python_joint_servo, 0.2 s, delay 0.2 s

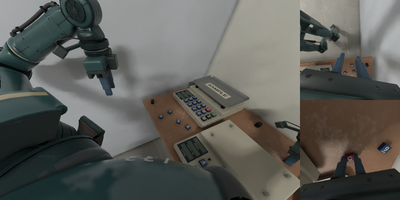R joints 93 41 -122 67 -85 75 -37, 531 -388 17, -12 -23 -97, 88 -48 1, 22. L joints 103 85 -68 134 118 -113 3, 259 320 279, -1 -1 -100, 80 60 -2, 32. Torso joints 387. Base. Camera 98 45 499, 60 39 -70, 55 -84 0
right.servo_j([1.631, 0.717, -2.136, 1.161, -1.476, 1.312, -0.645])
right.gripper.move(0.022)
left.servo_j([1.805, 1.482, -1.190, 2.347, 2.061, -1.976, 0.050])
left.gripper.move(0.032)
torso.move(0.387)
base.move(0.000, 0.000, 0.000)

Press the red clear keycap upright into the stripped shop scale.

right.servo_j([1.751, 0.778, -2.114, 1.277, -1.467, 1.413, -0.569])
right.gripper.move(0.010)
